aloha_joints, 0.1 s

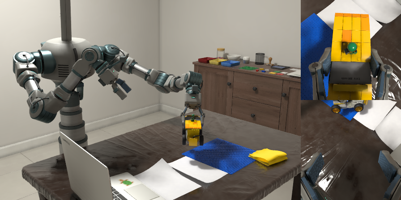R joints 66 4 -35 101 -134 99 8, 567 57 262, 42 52 -74, 78 -63 0, 96. L joints 63 38 -35 71 71 -67 157, 721 283 137, 55 -44 -71, -61 -79 2, 63. Torso joints 269. Base. Camera 1813 -614 648, -81 51 -28, 53 84 -1
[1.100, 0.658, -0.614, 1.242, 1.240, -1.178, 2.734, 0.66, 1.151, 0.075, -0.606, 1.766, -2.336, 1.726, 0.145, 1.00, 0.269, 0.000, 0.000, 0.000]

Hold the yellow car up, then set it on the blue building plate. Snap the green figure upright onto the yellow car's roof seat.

[1.138, 0.632, -0.610, 1.090, 1.167, -1.122, 2.758, 0.56, 1.152, 0.076, -0.605, 1.767, -2.333, 1.730, 0.145, 1.00, 0.270, 0.000, 0.000, 0.000]
